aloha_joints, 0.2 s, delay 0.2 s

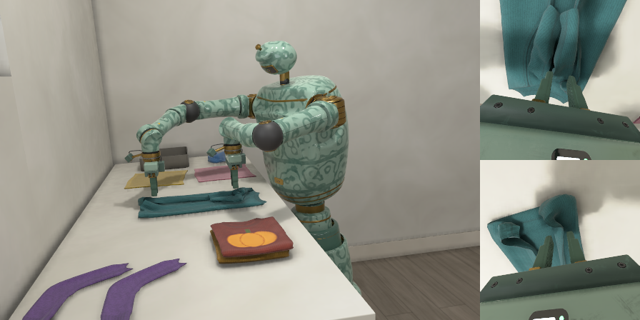R joints 105 12 -109 55 -106 92 -143, 640 -122 855, 0 -2 -100, -40 -92 2, 26. L joints 96 16 -93 118 -133 108 47, 371 14 861, 1 0 -100, -36 -93 0, 27. Torso joints 238. Base. Camera 1086 1330 1282, -48 -85 -22, -86 50 -6
[1.671, 0.287, -1.622, 2.067, -2.315, 1.881, 0.813, 0.25, 1.840, 0.212, -1.904, 0.964, -1.842, 1.613, -2.493, 0.24, 0.238, 0.000, 0.000, 0.000]

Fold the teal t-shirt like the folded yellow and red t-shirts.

[1.720, 0.333, -1.556, 2.066, -2.269, 1.944, 0.882, 0.24, 1.898, 0.228, -1.896, 0.994, -1.838, 1.673, -2.360, 0.24, 0.238, 0.000, 0.000, 0.000]
